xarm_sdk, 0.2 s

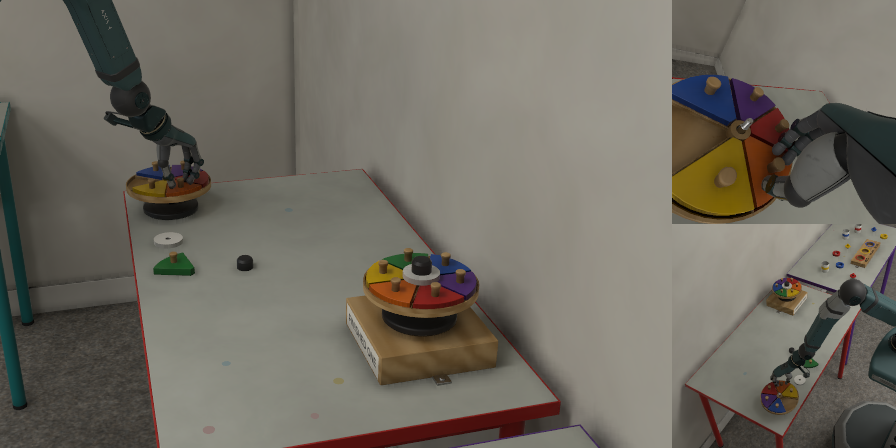R 481 342 91, 0 0 -100, 79 61 0, 25, tips 16 27 124, 24 69 125, 6 67 125. Base. Camera 470 -1396 761, 18 89 -41, 98 -19 0
arm.set_servo_cartesian([480.5, 342.2, 91.1, 179.9, 0.1, 127.7])
arm.set_gripper_position(224)
arm.move_thumb(15.6, 27.4, 123.8)
arm.move_index(23.9, 68.7, 125.3)
arm.move_middle(6.1, 66.8, 124.5)
base.move(0.0, 0.0, 0.0)

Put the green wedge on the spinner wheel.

arm.set_servo_cartesian([481.1, 341.5, 99.0, 179.9, 0.2, 127.6])
arm.set_gripper_position(344)
arm.move_thumb(15.6, 19.4, 123.7)
arm.move_index(23.8, 73.1, 125.2)
arm.move_middle(6.1, 73.8, 125.5)
